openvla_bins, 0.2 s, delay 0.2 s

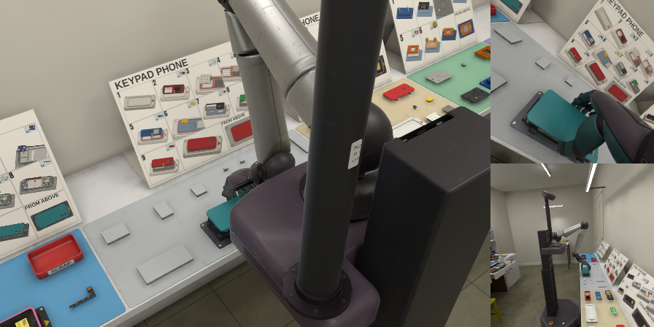R -10 107 1184, 2 75 66, -58 -53 63, 72, tips 16 5 124, 21 91 126, 4 91 125, -13 91 122, -28 88 109. Base. Camera 904, -2 -75 -66

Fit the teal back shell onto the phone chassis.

129 132 131 128 126 126 149 129 138 124 127 122 127 128 124 128 128 127 128 128 128 128 128 128 128
